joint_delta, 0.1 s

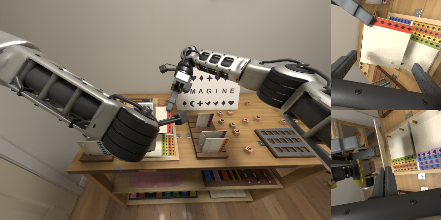R joints 91 16 -91 56 -43 102 -35, 449 -29 168, -60 41 -69, 75 0 -66, 1. L joints 111 18 -106 137 56 -92 32, 379 39 159, 73 -1 -68, -68 0 -73, 110. Torso joints 408. Base. Head -2 40. Camera 125 -2 430, 76 -3 -65, -3 -100 0

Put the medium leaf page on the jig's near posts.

R490483501493506493513499 L499499500500500499501500 B500500500
